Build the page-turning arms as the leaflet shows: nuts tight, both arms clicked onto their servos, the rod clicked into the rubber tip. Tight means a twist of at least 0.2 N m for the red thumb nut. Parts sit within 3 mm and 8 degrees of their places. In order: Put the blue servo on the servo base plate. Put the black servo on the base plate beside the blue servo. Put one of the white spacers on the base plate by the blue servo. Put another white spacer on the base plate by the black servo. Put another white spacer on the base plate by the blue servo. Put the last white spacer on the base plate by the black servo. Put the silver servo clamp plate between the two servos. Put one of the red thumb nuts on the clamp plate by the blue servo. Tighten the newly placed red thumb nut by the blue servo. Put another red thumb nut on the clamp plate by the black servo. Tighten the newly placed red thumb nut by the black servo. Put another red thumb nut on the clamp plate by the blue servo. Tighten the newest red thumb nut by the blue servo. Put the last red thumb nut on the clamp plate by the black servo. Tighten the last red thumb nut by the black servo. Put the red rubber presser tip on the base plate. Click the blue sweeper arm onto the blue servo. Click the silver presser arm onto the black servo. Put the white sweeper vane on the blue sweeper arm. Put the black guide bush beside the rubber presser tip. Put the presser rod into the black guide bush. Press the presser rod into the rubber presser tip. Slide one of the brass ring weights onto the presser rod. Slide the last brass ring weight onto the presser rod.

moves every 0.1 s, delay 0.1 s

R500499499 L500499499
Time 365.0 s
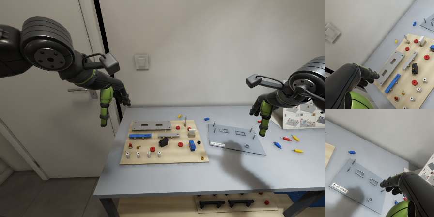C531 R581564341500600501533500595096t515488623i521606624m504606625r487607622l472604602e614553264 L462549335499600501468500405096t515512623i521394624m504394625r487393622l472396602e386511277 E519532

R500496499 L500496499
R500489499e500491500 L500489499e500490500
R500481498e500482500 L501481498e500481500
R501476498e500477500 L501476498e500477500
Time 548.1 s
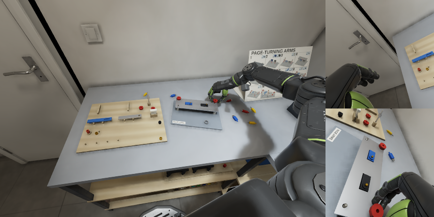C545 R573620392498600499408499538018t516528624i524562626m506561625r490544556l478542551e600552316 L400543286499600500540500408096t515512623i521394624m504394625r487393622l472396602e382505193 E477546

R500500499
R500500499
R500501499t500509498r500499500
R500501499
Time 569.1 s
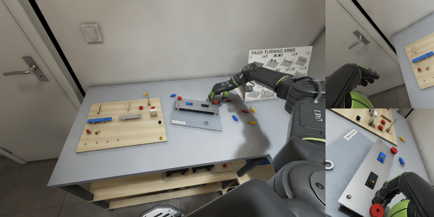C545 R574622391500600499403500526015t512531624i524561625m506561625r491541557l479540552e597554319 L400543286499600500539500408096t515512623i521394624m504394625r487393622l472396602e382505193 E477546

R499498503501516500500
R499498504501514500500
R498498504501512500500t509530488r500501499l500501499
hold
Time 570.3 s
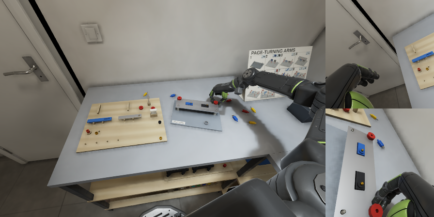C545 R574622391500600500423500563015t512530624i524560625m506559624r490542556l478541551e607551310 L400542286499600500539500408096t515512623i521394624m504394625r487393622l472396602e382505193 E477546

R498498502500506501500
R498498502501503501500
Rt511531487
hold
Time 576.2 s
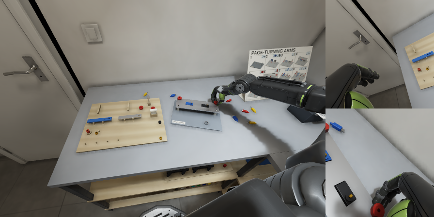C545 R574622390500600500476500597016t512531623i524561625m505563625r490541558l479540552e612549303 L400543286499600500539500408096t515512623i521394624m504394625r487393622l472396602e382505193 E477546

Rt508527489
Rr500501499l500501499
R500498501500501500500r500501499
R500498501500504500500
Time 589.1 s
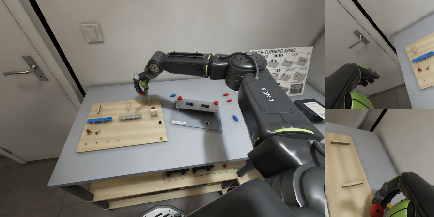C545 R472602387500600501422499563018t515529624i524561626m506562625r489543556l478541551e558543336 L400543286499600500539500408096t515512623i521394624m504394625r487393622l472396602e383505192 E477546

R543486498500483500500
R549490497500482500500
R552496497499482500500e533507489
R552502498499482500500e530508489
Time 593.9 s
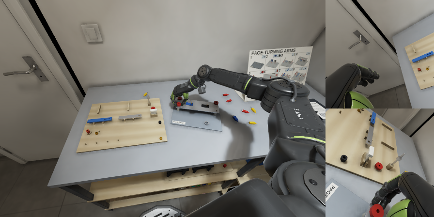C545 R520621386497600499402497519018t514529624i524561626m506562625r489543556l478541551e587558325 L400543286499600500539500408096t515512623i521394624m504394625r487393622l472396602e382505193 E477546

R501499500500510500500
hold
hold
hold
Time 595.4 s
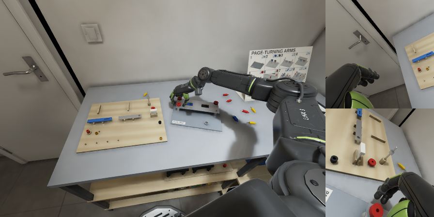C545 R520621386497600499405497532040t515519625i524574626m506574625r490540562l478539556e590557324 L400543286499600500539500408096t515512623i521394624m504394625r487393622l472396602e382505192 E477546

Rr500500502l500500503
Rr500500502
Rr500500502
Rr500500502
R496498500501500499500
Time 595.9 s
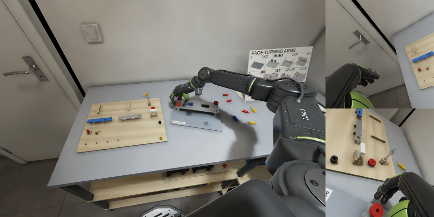C545 R520621386497600499405497532039t515520625i524574626m506574625r490540565l478539559e590557323 L400543286499600500539500408096t515512623i521394624m504394625r487393622l472396602e382505192 E477546

R488497503501500498500
R485497501
R488498496
R489498493e497494503
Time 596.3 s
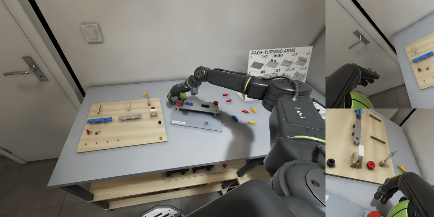C545 R516621387499600500405499533045t513514625i524574626m506574625r490540566l478539559e587557325 L400543286499600500539500408096t515512623i521394624m504394625r487393622l472396602e382505192 E477546

R487498495500500500500t503509499e495496503
R486498499t503511499e492499505
R487498504t502514499
R490498509t498515499
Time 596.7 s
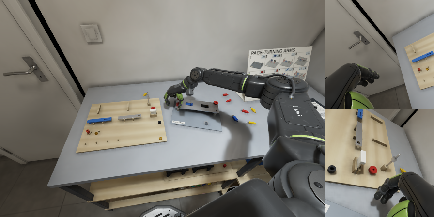C545 R512621385500600499405500533046t519513625i524574626m506574625r490540566l478539559e585555327 L400543286499600500540500408096t515512623i521394624m504394625r487393622l472396602e382505193 E477546

R496498512t496512499
R502500512t495506499
R506499510t498497500
R509499506t499494501
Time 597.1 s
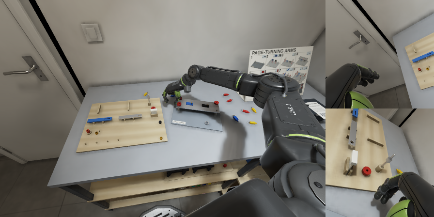C545 R511621390499600500405499533032t515527624i524574626m506574625r490540566l478539559e581556328 L400542286499600500539500408096t515512623i521394624m504394625r487393622l472396602e383505192 E477546

R511499502t500493501
R512499498t500493501
R512500494t500491501
R511500489t502489501
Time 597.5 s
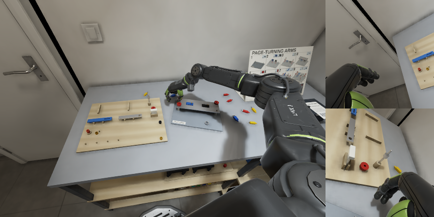C545 R514620391499600500405499532031t513527623i524574626m506574625r490540566l478539559e582557328 L400542286499600500539500408096t515512623i521394624m504394625r487393622l472396602e383505192 E477546

R508500486t504487501
R502501484t507487502
R495500485t510491501
R490499489t510498501
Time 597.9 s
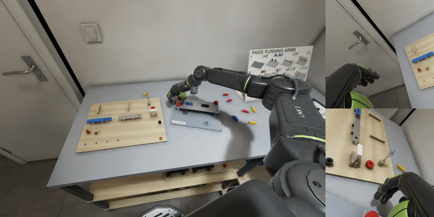C545 R516621386499600500405499532047t514512625i524574626m506574625r490540566l478539559e587556325 L400542286499600500539500408096t515512623i521394624m504394625r487393622l472396602e382505192 E477546

R487498495t506502500
R487499501t503504500
R490499505t500506500
R493499507t497507500
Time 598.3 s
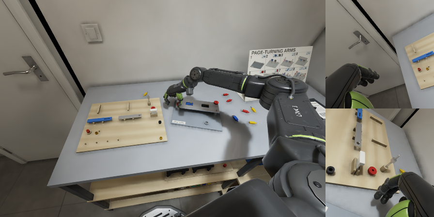C545 R512621386499600500405500532047t522512625i524574626m506574625r490540566l478539559e585556327 L400542286499600500540500408096t515512623i521394624m504394625r487393622l472396602e383505193 E477546

R497499510t496509500
R502499511t494508499
R507499511t492505499
R511500509t491501499
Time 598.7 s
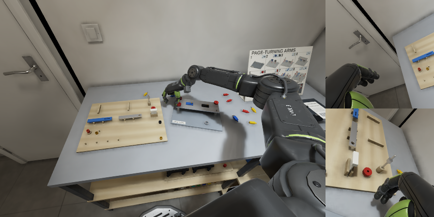C545 R511620391499600500406499533034t521524624i524574626m506574625r490540566l478539559e581557329 L400543286499600500540500408096t515512623i521394624m504394625r487393622l472396602e383505193 E477546

R514500504t491498500
R514500499t492495500e507498496
R513500494t495493501e509496496
R511501490t498491501
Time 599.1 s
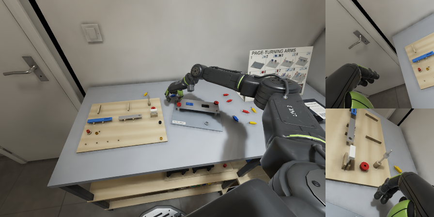C545 R514621391499600500405499533031t511527623i524574626m506574625r490540566l478539559e582558328 L400543286499600500539500408096t515512623i521394624m504394625r487393622l472396602e383505192 E477546

R507501486t501489502
R501500486t505490502
R496500487t507493502
R491500490t509497501
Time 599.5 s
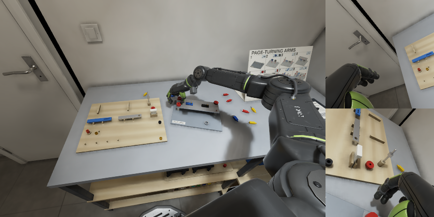C545 R516620387499600500405499533044t507515624i524574626m506574625r490540566l478539559e586556326 L400542286499600500539500408096t515512623i521394624m504394625r487393622l472396602e382505192 E477546

R488500494t510503501
R487499498t509507500
R487499503t506512499
R490498508t502514499
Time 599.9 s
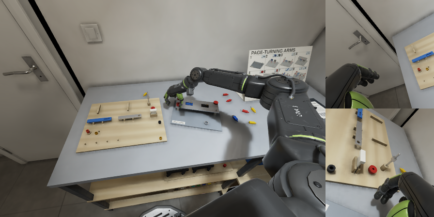C545 R512621386500600500405500533050t519508625i524574626m506574625r490540566l478539559e585556327 L400542286499600500540500408096t515512623i521394624m504394625r487393622l472396602e382505193 E477546

R495498511t498515499
R501499512t496511499
R507500510t494506499
R510499506t495502499
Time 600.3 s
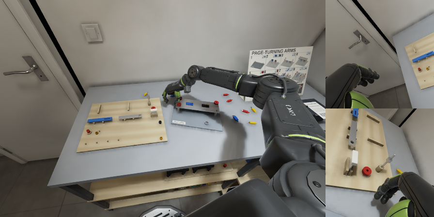C545 R511621390499600500405500533034t520525624i524574626m506574625r490540566l478539559e581557329 L400543286499600500540500408096t515512623i521394624m504394625r487393622l472396602e383505193 E477546

R512499503t494498500
R512499498t496496501
R511500493t497493501
R509500490t499490502
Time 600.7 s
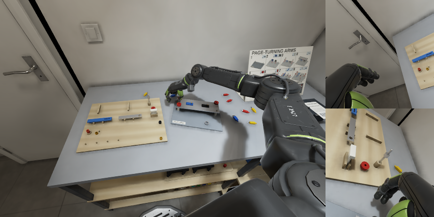C545 R515621391499600500405499533028t513530622i524574626m506574625r490540566l478539559e582557328 L400543286499600500539500408096t515512623i521394624m504394625r487393622l472396602e383505192 E477546

R506500487t502486502
R502500485t505485503
R496500485t509485503e504495498
R490500487t513492502
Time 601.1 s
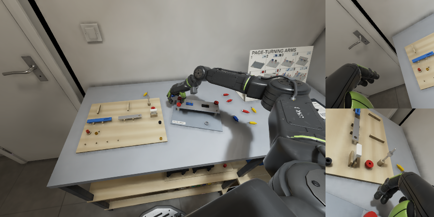C545 R517621387499600500405499532042t506517624i524574626m506574625r490540566l478539559e586557325 L400543286499600500539500408096t515512623i521394624m504394625r487393622l472396602e382505192 E477546

R487499493t512499501
R486499499t509504500
R488499505t505507500
R491499508t501509499
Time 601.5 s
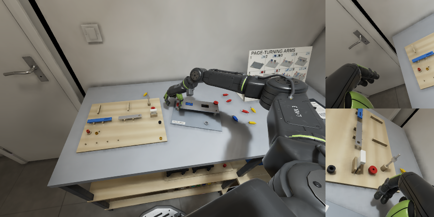C545 R511621386499600500405500533047t522512625i524574626m506574625r490540566l478539559e584557327 L400543286499600500540500408096t515512623i521394624m504394625r487393622l472396602e382505193 E477546

R496498510t498508499
R501498510t496507499
R507499510
R510499508t492502500
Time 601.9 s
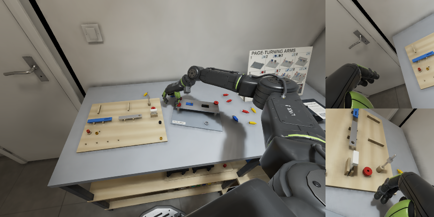C545 R510621390499600500406499533037t525522624i524574626m506574625r490540566l478539559e581557329 L400543286499600500540500408096t515512623i521394624m504394625r487393622l472396602e383505193 E477546

R513500504t491498501
R515501499t489495501
R515501494t490492501
R512501490t493488501
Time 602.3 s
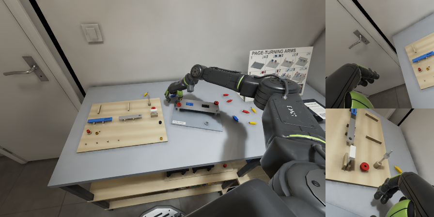C545 R514621391499600500406499533029t514530623i524574626m506574625r490540566l478539559e582558328 L400543286499600500539500408096t515512623i521394624m504394625r487393622l472396602e383505192 E477546

R508501487t498485502
R502501486t503486502
R496500486t506489502
R491499489t510495501
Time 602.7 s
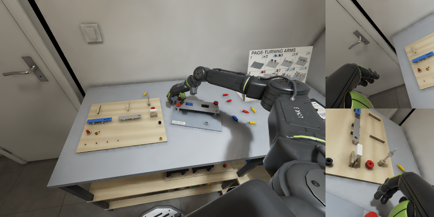C545 R516621387499600500405499532046t506513624i524574626m506574625r490540566l478539559e586557325 L400543286499600500539500408096t515512623i521394624m504394625r487393622l472396602e382505192 E477546

R488499493t511501501
R486499498t511505500
R487499503t508510500
R490498505t503513499e491497505
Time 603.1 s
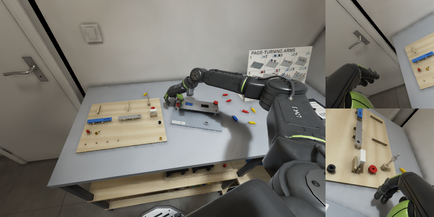C545 R511622386500600500405500533051t520507625i524574626m506574625r490540566l478539559e584557327 L400543286499600500539500408096t515512623i521394624m504394625r487393622l472396602e382505193 E477546

Rt499515499
Rt496513499
Rt495509499
Rt495504500
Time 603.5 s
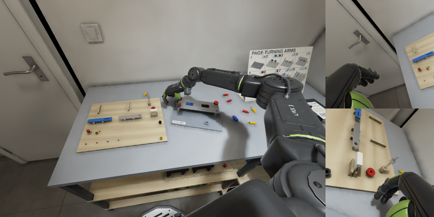C545 R510621387499600500406499533036t519523624i524574626m506574625r490540566l478539559e583556328 L400543286499600500539500408096t515512623i521394624m504394625r487393622l472396602e383505193 E477546

Rt496498501
Rt498496501
R501499499t498494501
R502499499t498494500
Rt498493500
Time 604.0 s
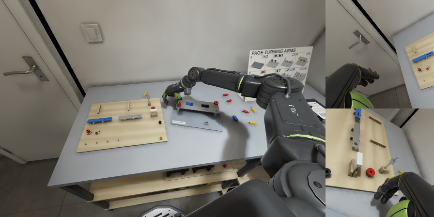C545 R510621387499600500405499533035t516524624i524574626m506574625r490540566l478539559e583556328 L400543286499600500539500408096t515512623i521394624m504394625r487393622l472396602e383505192 E477546

hold
Rt497492501
R502499500t497491501
R502499504
R503499509t497490501
R506500511t495491500
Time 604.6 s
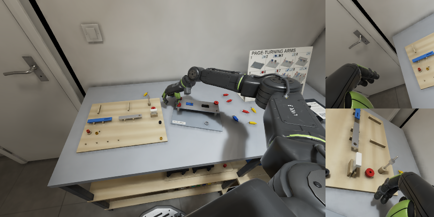C545 R510621388499600500405499533037t518522624i524574626m506574625r490540566l478539559e583557328 L400543286499600500539500408096t515512623i521394624m504394625r487393622l472396602e383505193 E477546

R510500510t493491500
R514501506t492490500
R516501502
R516501496t496487501
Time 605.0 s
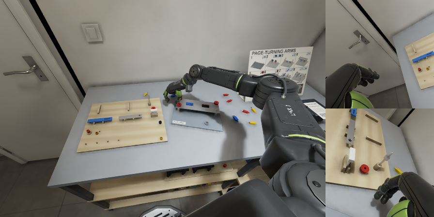C545 R513621392499600500406499533036t512523624i524574626m506574625r490540566l478539559e582557328 L400543286499600500540500408096t515512623i521394624m504394625r487393622l472396602e383505192 E477546

R512500490t501490501
R507499488t502496500
R501499488t504504500
R496499489t504507500
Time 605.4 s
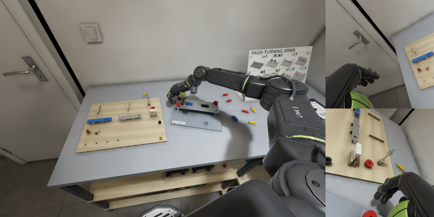C545 R517621388499600500405499533048t511511625i524574626m506574625r490540566l478539559e585557326 L400543286499600500539500408096t515512623i521394624m504394625r487393622l472396602e382505192 E477546

R493499491t503508500
R490499494t503509500
R488498498t502510499
R487498502t502512499
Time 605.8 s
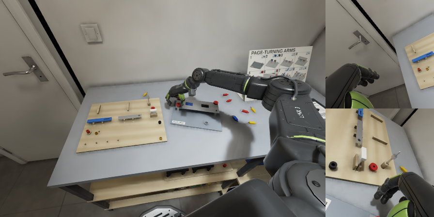C545 R514622385500600500405500533047t515512625i524574626m506574625r490540566l478539559e586557326 L400543286499600500539500408096t515512623i521394624m504394625r487393622l472396602e382505193 E477546

R488498507t500514499
R492498511t498514499
R498498513t495510499
R504500512t494504499
